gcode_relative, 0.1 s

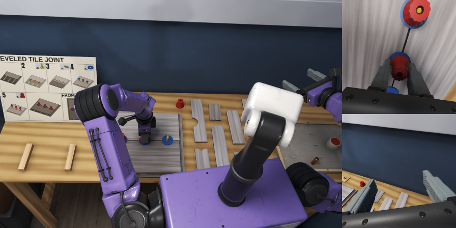R 416 -375 393, 94 16 -29, 22 -95 21, 94. L 482 164 58, 0 0 -100, 100 -8 0, 36. Base. Camera -183 236 1048, 60 -16 -78, -19 -98 6

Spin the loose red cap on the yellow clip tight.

T2 G91 G1 X0.0 Y0.0 Z0.0 A0.1 B0.0 C12.1 S35.8
